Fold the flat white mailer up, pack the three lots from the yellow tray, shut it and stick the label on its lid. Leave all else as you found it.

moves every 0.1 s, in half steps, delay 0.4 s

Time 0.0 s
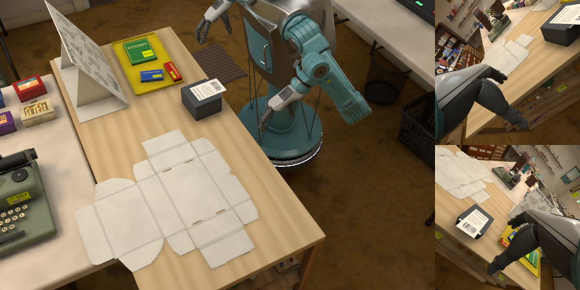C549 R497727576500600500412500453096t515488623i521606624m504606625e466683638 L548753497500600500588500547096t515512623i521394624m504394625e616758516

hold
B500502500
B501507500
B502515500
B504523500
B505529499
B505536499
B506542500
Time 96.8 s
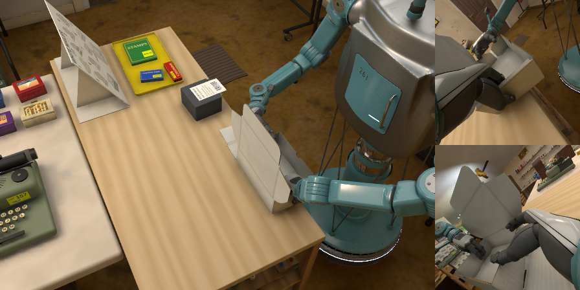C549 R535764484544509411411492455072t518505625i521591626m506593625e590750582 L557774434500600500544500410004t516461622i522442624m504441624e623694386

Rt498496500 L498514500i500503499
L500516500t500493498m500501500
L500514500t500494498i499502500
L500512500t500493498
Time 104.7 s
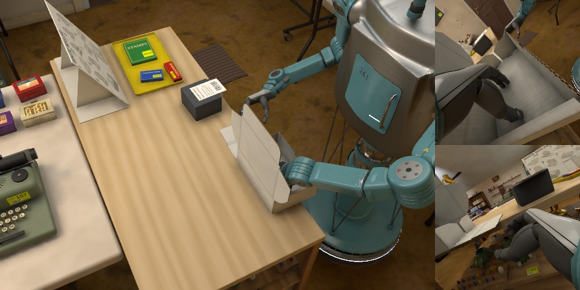C549 R535790534501528404402484494047t515516625i521578625m504578625e619747586 L548779451500600501552501415069t515496624i521411626m504412625e611697395

R504500475e505502495
R509498452e510502488 Lt500499500i500502500m500499501
R506478459500498500500e508498501 Lt500494500i500505500m500501500
R497456480500492502500 Lt500489500i500508500m500503500
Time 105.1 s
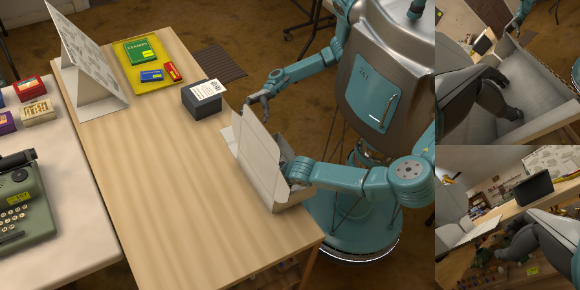C549 R535790534501528404402484494047t515516625i521578625m504578625e619747587 L548779452500600500552500415069t515496625i521411625m504412625e611697395

R487450494503482508500
R481452495506474515500 Lt500492500i500504500m500502500
R476458491509470521500 Lt500494500i500501500m500500501
R476464489507470523500i500501500 Lt500497500m500499500
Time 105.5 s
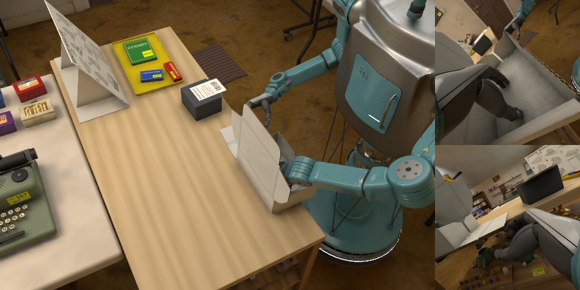C549 R536789528501528404402484494047t515516625i521578625m504578625e620747586 L548779451500600500552500415069t515495625i521411625m504412625e610697395

R476468489508472525500 Lt500498500i500499500
R478468489506472525500 Lt500499500m500498500
R482468485504472528500 Lt500499500i500498500
R483470480502472528500 Lt500501500
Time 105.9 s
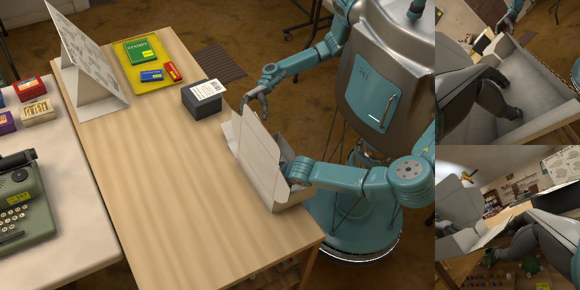C549 R534778526515533407406474476047t515516625i521577625m504578625e613745593 L548779451500600500552500415064t515493625i521414625m504413625e610697395

R484470476502474528500
R484470476502474528500i500502500
R486472472500476530500
R489474469498478531500 Li500497500
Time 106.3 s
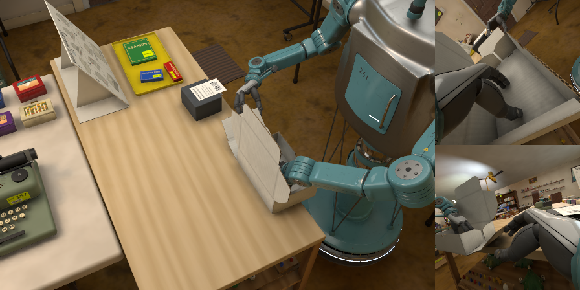C549 R530771523526541413420459456047t515516625i521577625m504578625e601745595 L548779451500600500552500415065t515493625i521414625m504413625e610697395

R491476467496478531500 Lt500501500
R493478465496478531500i501502501
R493480465494478531500
R495484466494478531500
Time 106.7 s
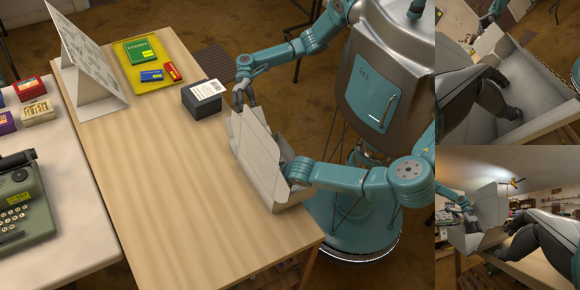C549 R527765519533549419441444442047t515516625i521577625m504578625e589745593 L548779451500600500552500415065t515493625i521414625m504413625e610697395

R495488466494478531500i500501500
R497490464496476531500
R498490462494474529500
R502490461494474527500
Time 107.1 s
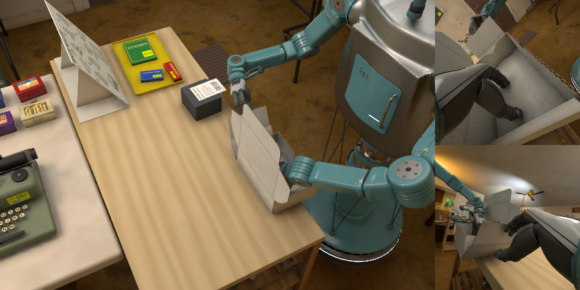C549 R525760512534554423465431436047t515516625i521578626m504578625e581745587 L548779451500600500552500415065t515493625i521414625m504412625e611697395

R506492461494474527500
R508492456494476527500
R511496454494478525500i500501499
R515500451495482523500e480494471
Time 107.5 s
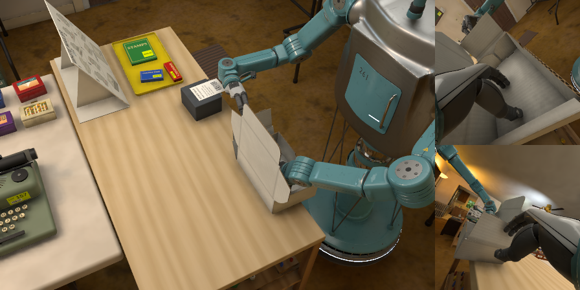C549 R525758504534559427494424436047t515516625i521578626m504578625e572744580 L548779451500600500552500415065t515493625i521414625m504412625e611697395

R521504450498490514500
R526510454503496506500
R521510465511500506500i500500501
R513510476522500511500
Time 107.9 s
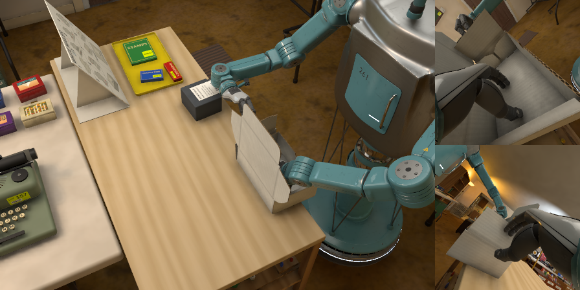C549 R527756495535563430521422441047t515516625i521578626m504578625e565743572 L548779451500600500552500415065t515493625i521414625m504412625e611697395

R508510485530500514500
R504512489535502515500m500501500
R505520491531502516500
R503528493526500514500
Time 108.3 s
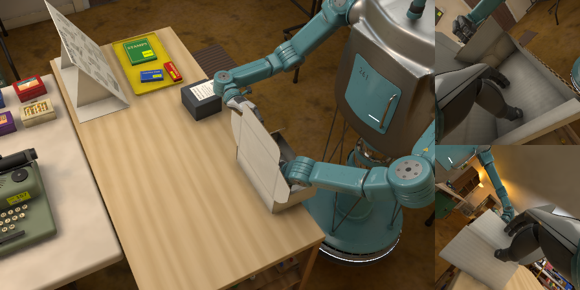C549 R531758486533567434530426440047t515516625i521578625m504577625e564743568 L548779451500600500552500415065t515494625i521414625m504412625e611697395

R501538496511500506500
R498544500500500502500
R500532498509500507500i500499500m500497501
R503516492524500515500
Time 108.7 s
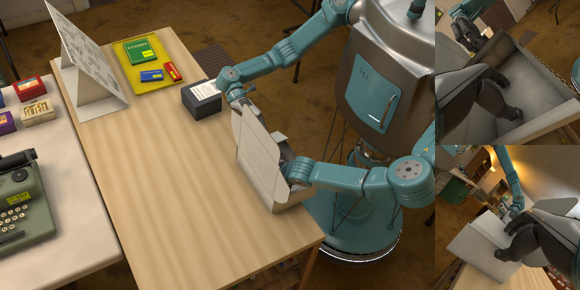C549 R532761484524584451537445425048t515516625i521579626m504579625e562741570 L548779451500600500552500415065t515493624i521414625m504412625e611697395

R504504489533500517500
R503500492537500517500m501498500
R503500492537500517500
R503500492533502515500i500499499m501498499
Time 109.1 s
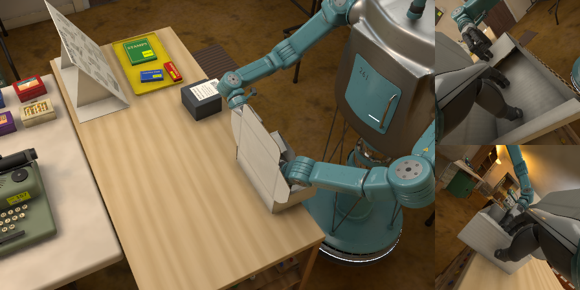C549 R533768484521587455539451422049t515516625i521579626m504580625e562742569 L548779451500600500552500415065t515493624i521414625m504412625e611697395

R501500494520502511500
R500502498
Rm499499500
Ri500501501
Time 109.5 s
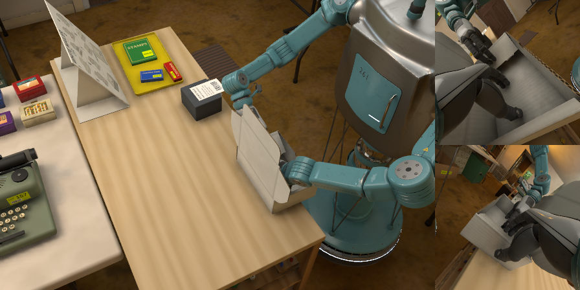C549 R533769483508598481544479413047t515516625i521578626m505578626e557738568 L548779451500600500552500415065t515493624i521414625m504412625e611697395

Rt500503500i500498501m499500500
R496504499504500501500t500505500i500496500
R493508497508500503500t500505500i500495500
R494510499508500503500t500505500i500500499
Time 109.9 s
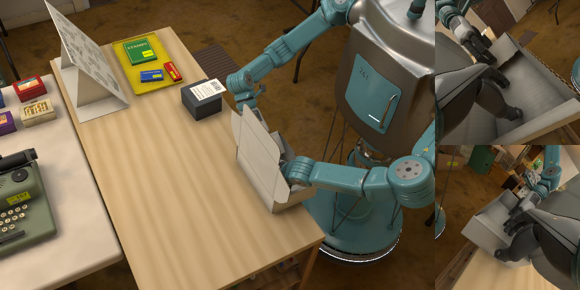C549 R533769483503599490544490411046t515516625i521577625m505577625e555737566 L548779451500600500552500415065t515493624i521414625m504412625e610697395

R496514503508500503500t500500499i500499500
R496514503509500505500t500506499i499495500m500498500
R496514503507500505500i499495500
R495512505504500501500
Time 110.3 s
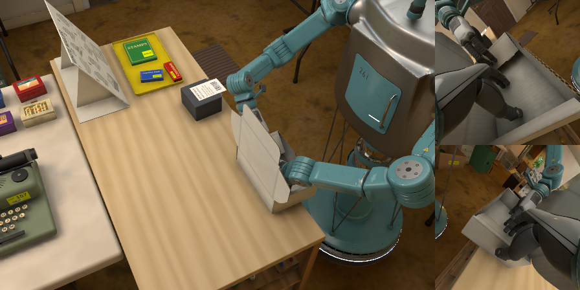C549 R533769482502600492544492411043t515519625i521576626m504578625e554737565 L548779451500600500552500415065t515493624i521414625m504412625e611697395

R495512505502500500500t500504500i500496500m500498500
R495510505m500498500
R495508507t500503500i500495500m500497500
R495506507t500503499i500495499m500497500
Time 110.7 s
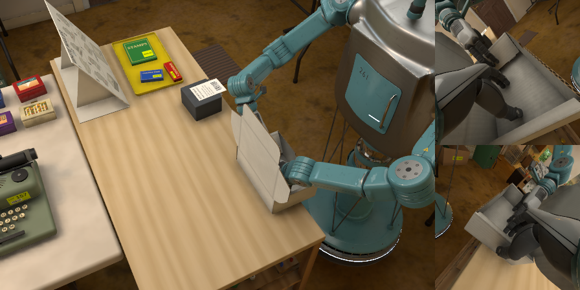C549 R533771483499600498544499410036t515524624i521573625m504576625e554736564 L548779451500600500552500415065t515493624i521414625m504412625e610697395

R495506507t500503499i500495499m500497500
R495504507t500503499i500495499
R495502505t500502500m500498500
Rt500503500i500495499
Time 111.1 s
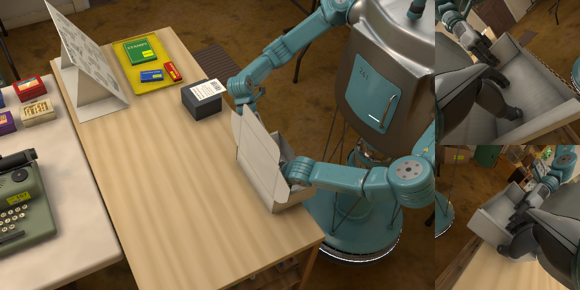C549 R532773484499600499544500410030t515528624i521571626m504574625e554736565 L548779451500600500552500415065t515493624i521414625m504412625e610697395

Rt500503500i500494499
R498502500t500504499i499492498m500497499 L498500500
Rt500505499i499491498m500496499
R500500500t501506498
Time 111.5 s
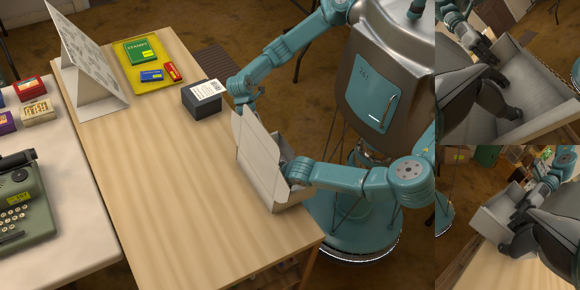C549 R531774485499600499544500410025t515531623i521570625m504571625e554736566 L548779451500600500552500415065t515493624i521414625m504412625e610697395

Rt501508498i500492499 L502502500t500501500
Rt501510497
Rt501511497i500491498m500497500 L502504500t500501500m500499501
R500502500t502513496i500490497m500496499 L504510497t500502500
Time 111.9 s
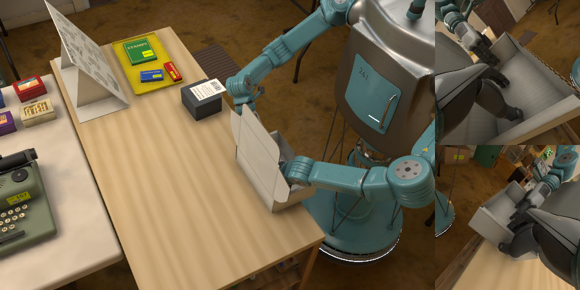C549 R531774485499600499544500410021t515533623i521568625m504569625e554736566 L547779451500600500552500415068t515494625i521411625m504411625e610697395

R500504500t502514496i499489497 L506514497
R498504500t502515495i499488497m500496499 L506516497
R498504502 L506516497500500500500
Rt502517494i500487496m500495499
R498504502
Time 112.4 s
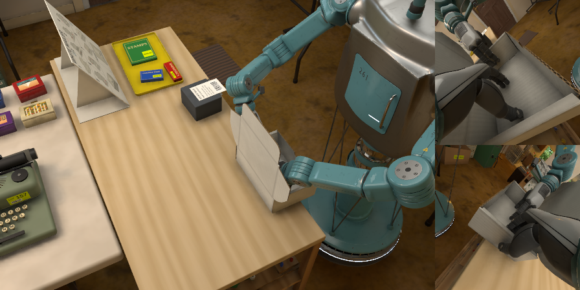C549 R531773486499600499544500410019t515533623i521567625m504568625e554736566 L547779451500600500552501415068t515495625i521411625m504411625e611697395

Rt502519494i500486496 L506516497500500498500t500503499m499499500
Rt502520493i499485496m501495499
Lt500503500
Rt503521492i499484495m500494498 Lm500499501
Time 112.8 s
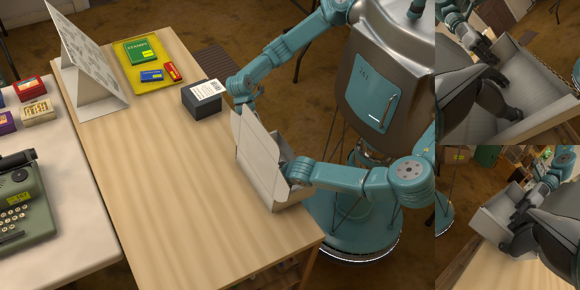C549 R531774486499600499544499410018t515533623i521566625m504567625e554736566 L548779451499600500552501415068t515495625i521411625m504411625e611697395

Rt503522491i499483494m500493497 Lt501503500
Lt501504500i501499500
Rt503524490i499482494
hold
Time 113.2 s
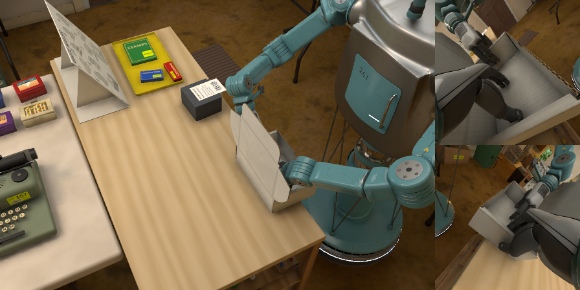C549 R531773486499600499544499410017t515534623i521566625m504567625e554736566 L548779451499600500552501415069t514495624i521411625m504411625e611697395

Rt503526489i500481494m500493498 Lt501504500
hold
Rt504527487i499479492m500492497
Lm500498501
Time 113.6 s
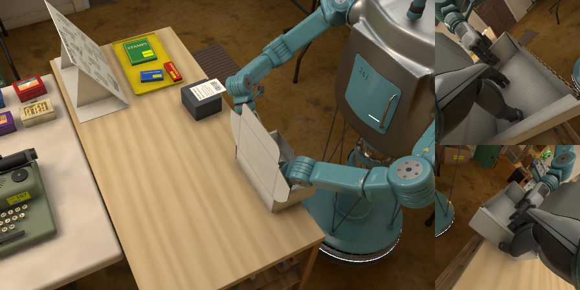C549 R531774486499600499544499410017t515534623i521566625m504567625e554736566 L548779451499600500552501415069t515495624i521411625m504411625e611697395

Lt502505500
R498504500
hold
hold
hold
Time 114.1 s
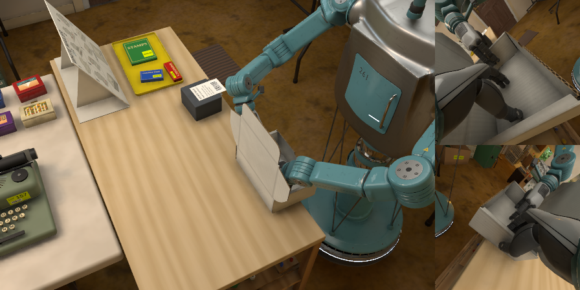C549 R531774486499600499544499410016t515535623i520565625m504566624e554736566 L548779451499600500552501415069t515495624i522410625m504411625e611697395

hold
Lm500498501
Lt501503500m500497502
Lt501502500
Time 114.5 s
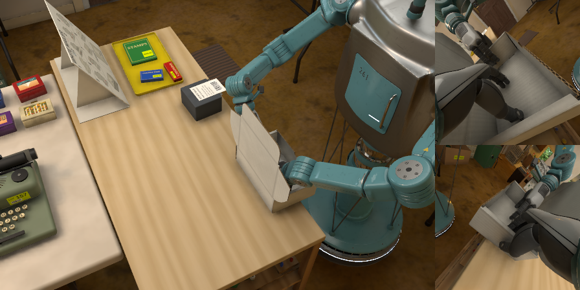C549 R531774486499600499544499410014t515536622i520564624m504565624e554736566 L548779451499600500552501415071t515497624i522410625m504411625e611697395

Rt504525488i500484494m501497499
Rt504527488i500484494m501496499
Lt500501500
Lt500500501
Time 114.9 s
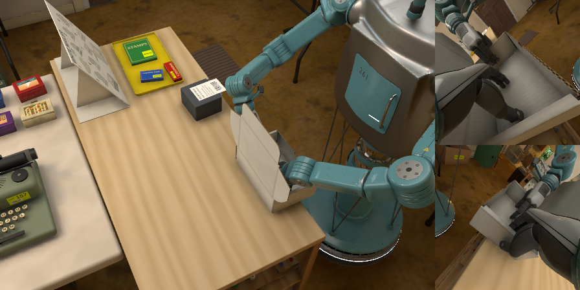C549 R531774486499600499544500410009t515537622i520561624m504562623e554736566 L548779451499600500552501415072t516498624i522410625m504411625e611697395

Ri499485495m500496500
Lt500499500m500496501
Ri500484494 Lt500498500
Rt504525488
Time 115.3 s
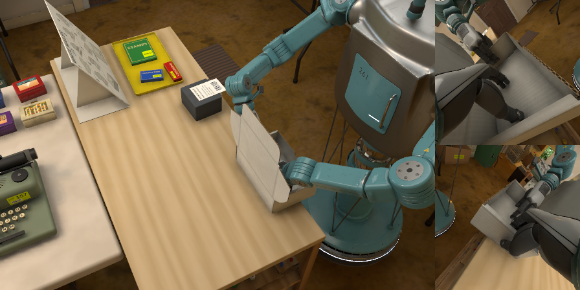C549 R531774487499600500544500410004t516540621i521559623m505560623e554736566 L548779451498600501552502415072t516498624i522410625m504412626e611697394

Lm500496500
hold
Lt500497499
hold
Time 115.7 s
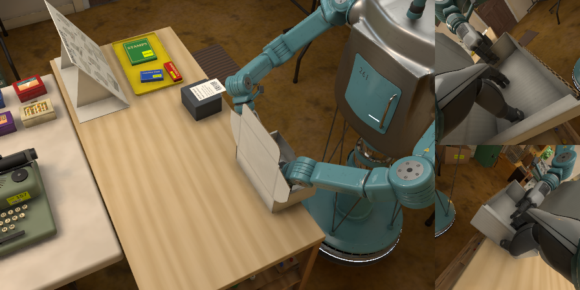C549 R531774487499600500544500410004t515540622i521558624m505559624e554736566 L548779451499600501553501415072t516498625i522410625m504411626e611697394

hold
Lt499496500i499501500
hold
Rt502522490i498487495m500498499
Rt502517493i498490496m499500500 Lm500497502
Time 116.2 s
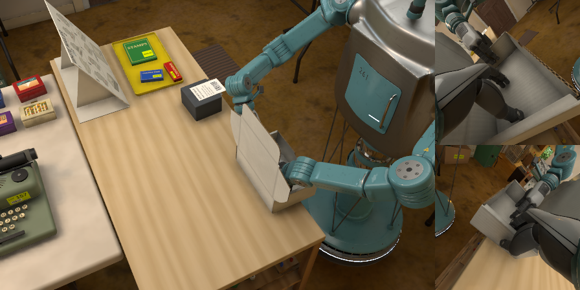C549 R530774487499600499544500410004t516540622i522558624m505559624e554736566 L548779451499600500553501415072t516497624i522410625m504410625e611697395

Rt501513495i499493497m499501500 Lt500496501
R501504496t501511496i500494498m500502500 Lt500495501
R501508496t501509497i500496499m500502501
R501512496t501508498m501500500
R501514496t501507498i499497499
R501516496t501506498i500498499m500499499
R501516496 Lt499495501
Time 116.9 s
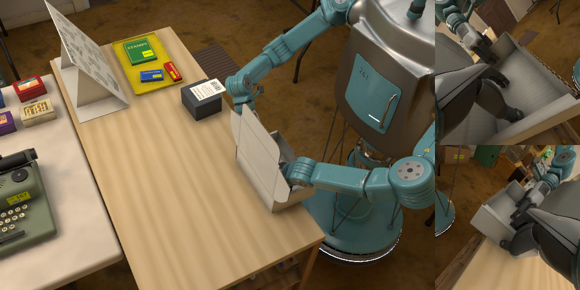C549 R531774487499600499544500410006t516539622i521558624m504561624e554736566 L548779451499600501553501415071t515497624i521411625m504410625e611697394

Rt500506498m500501500
Rt500507498i500499500
hold
hold
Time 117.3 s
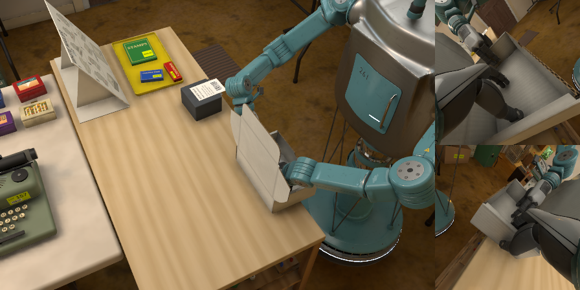C549 R531776486499600499544500410006t516538623i521558624m504561624e554736566 L548779451499600501553501415071t515496624i521411625m504410625e611697394

Rt500505499
Rt500501500i500499500 Lt500495499m500498500
Rt500499500i500501500
Rt500499500i500502500m500502500
R502504498t500499499i500503500m500503500
Rt500499499i500503500m500503500
Rt500494500i500506500m500505500 Lt499494500i501500500m500499501
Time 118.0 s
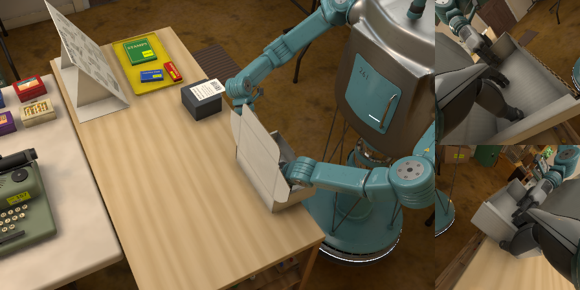C549 R531776486499600499544500410008t515537623i521559624m505562624e554737566 L548779451499600500553501415071t515496625i521411625m504410625e611697394

Rt501491501i500506501m500504501
Rt501491501i500505501 Lt499494501m500499502
Rt500495501i500503501m500502501
Lm500500502
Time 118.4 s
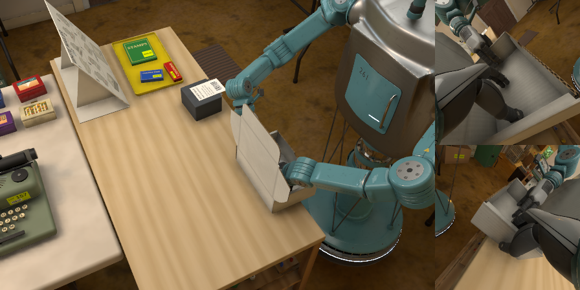C549 R531777486499600499544500410014t515534623i521562624m505564624e555737566 L548779451499600500553501415071t515496624i521411625m504410625e611697394

Ri500501500
hold
Lt500495500
R498492500
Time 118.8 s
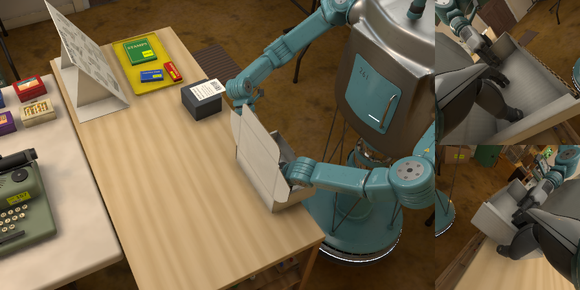C549 R531777486499600499544500410028t515525624i521568625m504568625e555737566 L548779451499600501553501415070t515496624i522411625m504410625e611697394

R498460500
R498428500 Lm500499500
R499418504
R497430510
R493464523 Lt500496500
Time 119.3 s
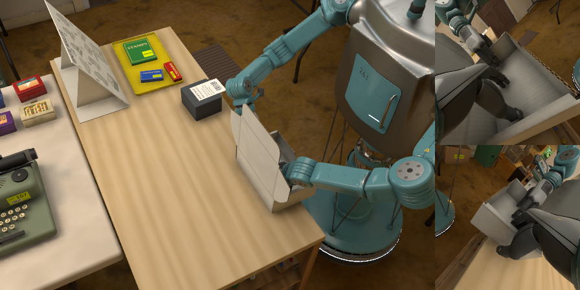C549 R531775486499600499544500410029t515525624i521569625m504569625e554737566 L548779451499600501553501415069t515495624i522411625m504411626e611697394

R492496529 Lt500497501
R495516519
R499522506
R500522500
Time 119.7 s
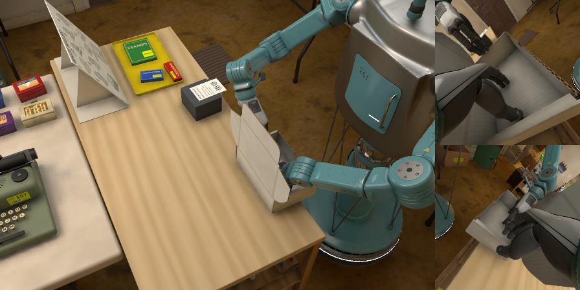C549 R531759488499600499544500410029t515525624i521569625m504569625e550733567 L548779451499600500553501415069t515495624i522411625m504410625e611697395

R498524500i500501500
Lt501498500m500500501
R498518502504500499500i499503501m499503502
R496506503 Lt501499499
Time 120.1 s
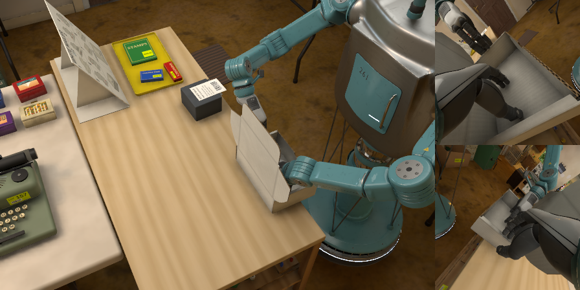C549 R530761491499600498544499410028t515525624i521568625m504568624e551733570 L548779451499600500553500415069t515495625i522411625m504410625e611697395

R496492503i499504502m499504503
R498480500i500503501
R500472498i501500500m500501501
R500482500m501499499
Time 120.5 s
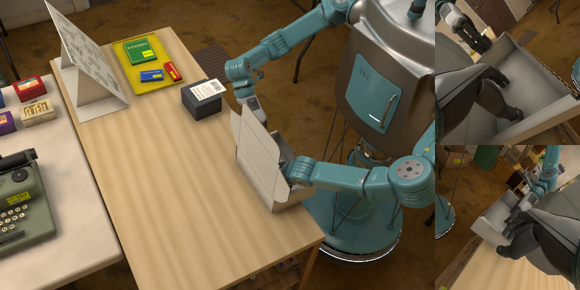C549 R530761491500600498544498410028t515525624i521567625m504568624e551733570 L548779451499600500552500415069t515495625i522411625m504411625e611697395

R498494500i500499499
Rm500499499 Lt501498501
hold
hold
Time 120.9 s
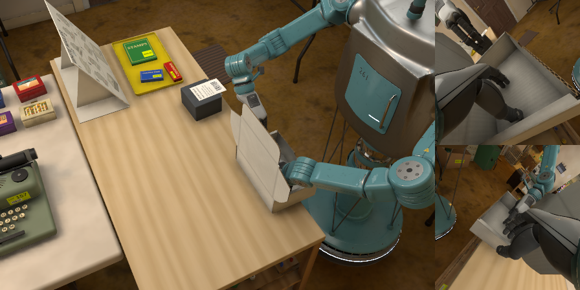C549 R530757491499600499544500410031t515525624i521570626m504571626e550732570 L548779451499600501552501415070t515495624i522411625m504411625e611697394

hold
R500502498 Lt501499500
Lm500499501
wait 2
R501510482500498498500
R503518465 Lm500498501
